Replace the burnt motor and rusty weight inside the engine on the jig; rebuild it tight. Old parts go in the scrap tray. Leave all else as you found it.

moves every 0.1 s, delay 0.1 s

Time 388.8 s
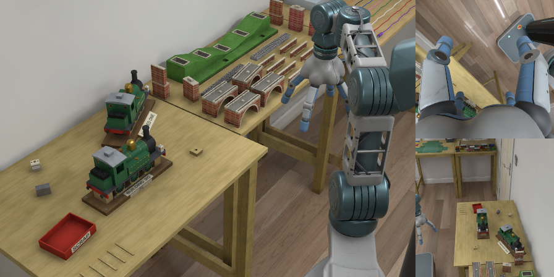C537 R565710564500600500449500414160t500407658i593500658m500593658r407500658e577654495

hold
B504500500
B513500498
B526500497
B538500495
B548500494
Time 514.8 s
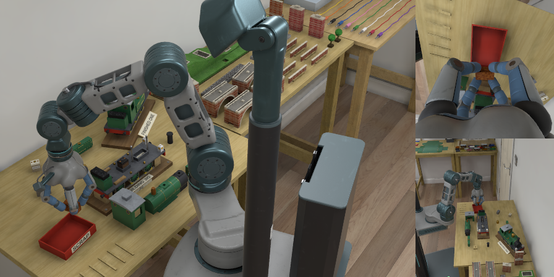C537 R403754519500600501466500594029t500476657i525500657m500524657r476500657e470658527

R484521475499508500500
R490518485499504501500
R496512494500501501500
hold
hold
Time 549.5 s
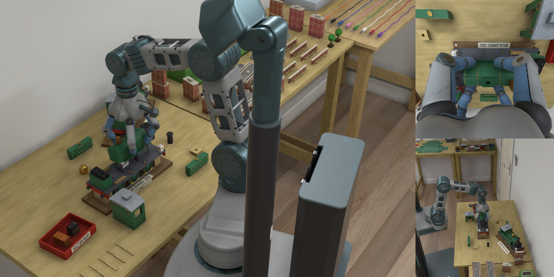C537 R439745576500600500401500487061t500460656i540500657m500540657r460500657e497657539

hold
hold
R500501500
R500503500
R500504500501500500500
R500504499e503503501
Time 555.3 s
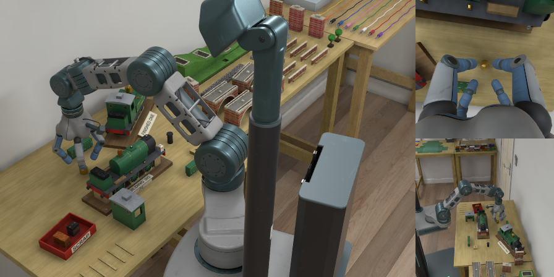C537 R399765582500600500403500476050t500466658i534500657m500535657r465500658e459674551

R500519500t500504498i495500498m500495498r505500498
R500517500t500501500i499500500m500499500r501500500
R500514500
hold
R500502500
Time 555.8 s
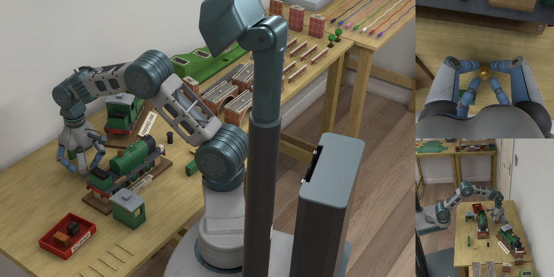C537 R399773582500600500403500476040t500470658i530500657m500530657r470500657e457677552

hold
hold
Rt500506500i495500500m500495500r505500500
hold
Rt500506500i495500500m500495500r505500500
Rt500506500i495500500m500495500r505500500
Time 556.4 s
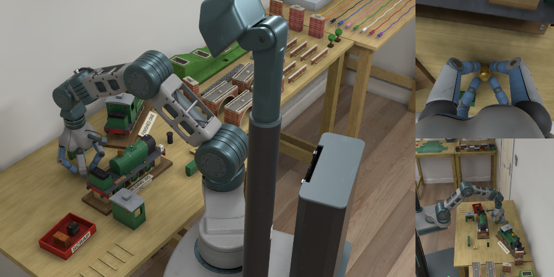C537 R399774582500600500403500476032t500475658i526500657m500526657r473500658e457677553

Rt500506500i495500500m500495500r505500500
Rt500506500i495500500m500495500r505500500
Rt500502499i495500500m500498500r505500500
Ri499500500m500500499r505500500
Rt500505498i496500498m500494498r504500498
Rt500509496i490500495m500488495r509500495
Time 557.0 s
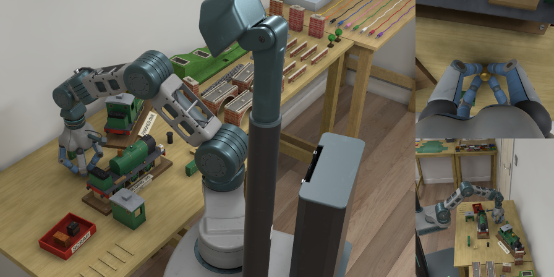C537 R399774582500600500403500476023t500480658i521500658m500523658r480500658e457677553

Rt500512495i484500492m500483493r515500492
Ri484500492m500483492r515500492
R500497500
R500492500500498500500
R502485499500490500500
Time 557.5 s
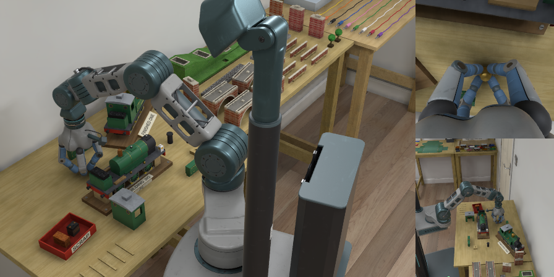C537 R399773582500600500403500475020t500482657i520500657m500522658r481500657e457677552

R507479498500478500500
R512474498500467500500
R518472497500459500500
R522470496500455500500
R526468495500454499500e530486492
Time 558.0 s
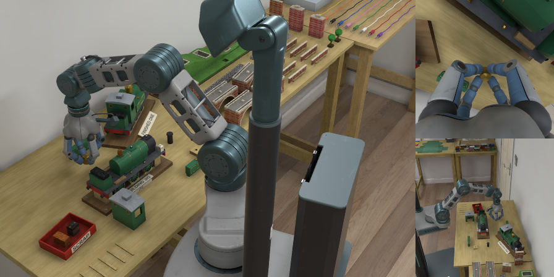C537 R404761580499600500428500431020t500482657i520500657m500522658r481500657e464671550

R529467495500454499500e532487492
R532468495500454499500
R533470494500454500500
R532472494499454500500
R532475494499454499500
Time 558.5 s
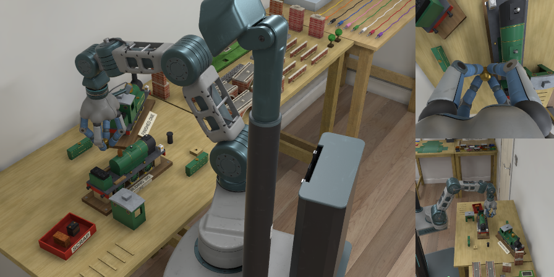C537 R420745578499600500502500400020t500482657i520500657m500522658r481500657e481663545

R530480495500454499500
R528487495500459499500
R528496495500466500500
R522504496500477500500
R513511498500489500500
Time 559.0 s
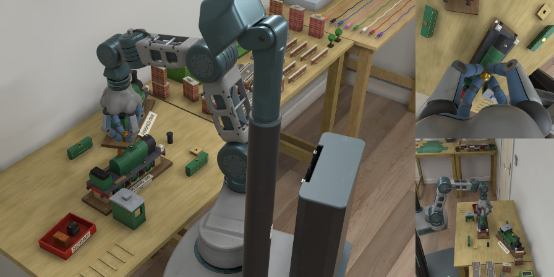C537 R435738575500600500567500426020t500482657i520500657m500522658r481500657e495658540

R504511499
R500507500
hold
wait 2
R500500501
R499502502
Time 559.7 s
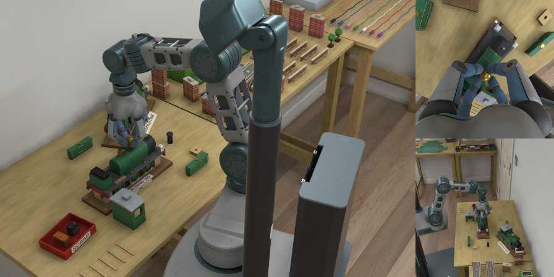C537 R437742574500600500571500429020t500482657i520500657m500522658r481500657e498658539

R499504502
R499505501
R500505500
R500505499
R500504500
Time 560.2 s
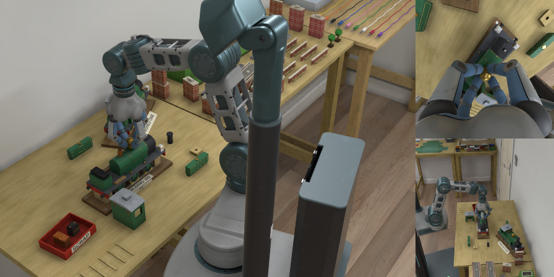C537 R437744575500600500571500429020t500482657i520500657m500522658r481500657e497658540

R500500500
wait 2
Ri485501492m501483492r514501493
Ri485501492m501483492r514501493
Ri485501492m501483492r514501493
Ri485501493m501483492r514501493
R500500500500506500500i485501493m501483492r514501493
R500500500500514500500i485501493m501483492r514501493
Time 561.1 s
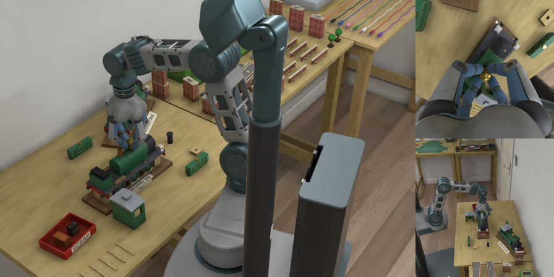C537 R437744575500600500570500429020t500482658i520500657m500522657r481500657e497658540

R500500500500526500500i485501493m501483492r514501493
R500500500500537500500i485501493m502483492r514501493
R499501500500547500500i485501492m502483492r514501493
R499501500500554500500i485501492m502483492r514501493
R499501500500557500500t500510496i484501492m502483492r514501493
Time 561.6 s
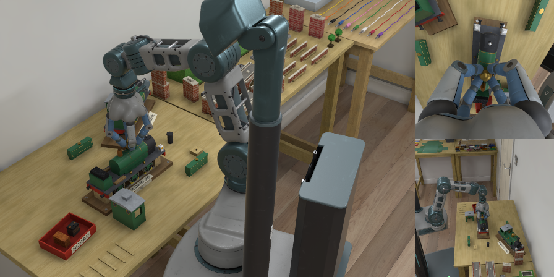C537 R437744575500600500516500401020t500482658i520500657m500522657r481500657e496658540

R499501500500558500500i485501493m502483492r514501493
R499501500500559500500i485501492m502483491r514501493
R499501500500559500500i485501492m502483492r514501493
R498501500500558500500i484501492m502483492r514501493e501502501
R498501500500558500500i484501492m502484492r514501493
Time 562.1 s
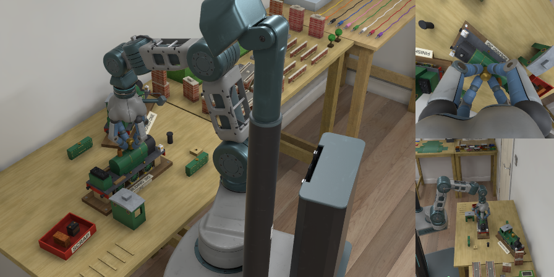C537 R438744575500600500423500436020t500482658i520500657m500521657r481500657e496657539

R499501500500558501500i485501493m502484492r514501493
R498501500500559501500i485501493m502484492r514501493
R498501500500559500500i485501493m502484492r514501493
R498501500500558500500i485501493m502484492r514501493
R498501501500558500500i485501492m502484492r514501493
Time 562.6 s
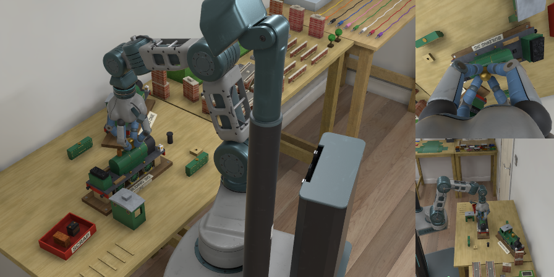C537 R437744575500600500406500535020t500482658i520500657m500521657r481500657e496657539

R499501501500558501500i485501493m502484492r514501493
R499502501500559501500i485501493m502484492r514501493
R499502501500559500500i485501493m502484492r514501493
R499501501500559500500i485501492m502484492r514501493e500502501
R499501502501558500500i485501492m502484492r514501493
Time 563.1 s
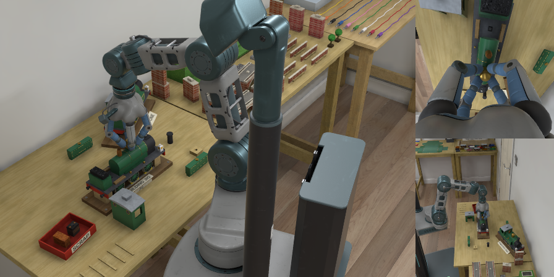C537 R437744575501600500483500599020t500482658i520500657m500521657r481500657e495656539

R500501501501558500500i485501493m502484492r514501493
R499502502500559500500i485501493m502484492r514501493
R499501502500559501500i485501493m502484492r514501493
R500501502501559501500i485501493m502484492r514501493
R500501501501559500500i485501493m502484492r514501493
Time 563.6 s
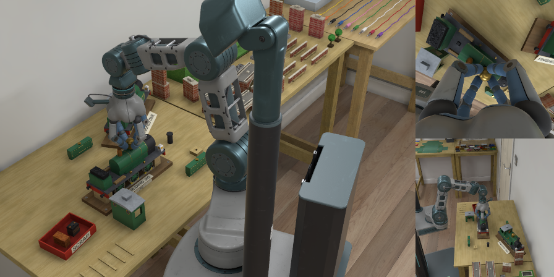C537 R437744575500600500577500564020t500482658i520500657m500521657r480500657e495656539

R500501501500559500500i485501493m502484492r514501493
R500501501500558500500i485501493m502483492r514501493e500500501
R500500501500557500500i485501493m502483492r514501493
R500500501500540500500i485501492m502483492r514501493
R500501501500518500500i485501492m502483492r514501493
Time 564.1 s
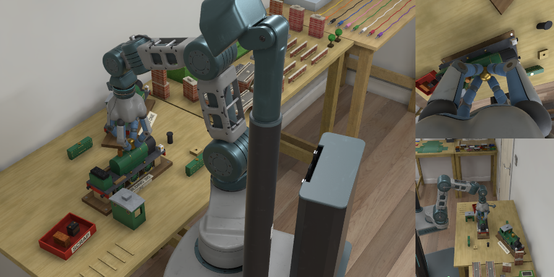C537 R437744575500600499595500468020t500482658i520500657m500522657r480500657e494655538

Ri485501492m502483492r514501493
Ri485501493m502483492r514501493
Ri485501493m502483492r514501493
R500500500500498500500t500506497i491501496m501490496r509501496
R500500500500496500500t500501499i498500499m500498499r501500499
R500501500500490500500t500498500i502500500m500502500r498500500
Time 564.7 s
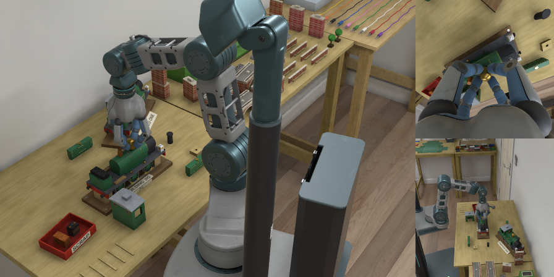C537 R437744575500600500593500462021t500482658i520500657m500522658r480500657e494655538

R500501500500479500500t500496500i504500500m500504500r496500500
R500500500500466500500t500492500i506500500m500505500r495500500
R500500500500453500500m500505500r495500500
R500500500500445500500t500497500i501500500m500500499r498500500
R500500500500442500500m500498500
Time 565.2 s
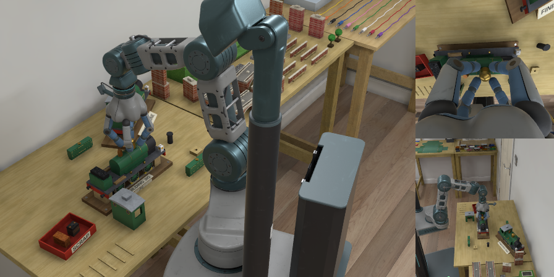C537 R437744575500600500598500517035t500474658i526500657m500528658r474500657e494655538

R500500500500441500500i499500500m500498500
R500500500500441500500
R500500500500441500500
R500500500500441500500e504503502
R500499500500441500500
